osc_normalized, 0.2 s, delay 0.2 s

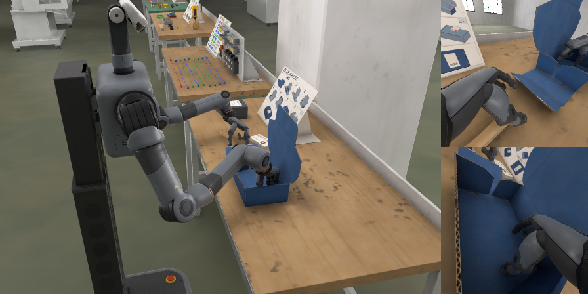R 534 -65 18, 1 0 -100, 74 67 1, 51, tips 17 0 123, 28 92 125, 6 44 75, -13 40 67. L 533 305 34, -27 -59 -76, -91 41 1, 40, tips 17 -7 124, 27 -85 125, 6 -44 75, -13 -40 67. Base. Camera 44 -1319 907, 21 86 -46, 97 -24 -1

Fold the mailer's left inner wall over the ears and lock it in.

[0.000, 0.000, 0.000, 0.000, 0.000, 0.000, 0.25, -0.002, 0.007, 0.000, 0.000, 0.000, 0.000, 0.000, 0.000, 0.000, 0.000, 0.000, 0.000, -0.012, -0.077, 0.011, -0.065, -0.078, 0.048, 0.16, 0.000, 0.000, 0.000, 0.000, 0.000, 0.000, 0.000, 0.000, 0.000, 0.000, 0.000, 0.000, 0.000, 0.000, 0.000]
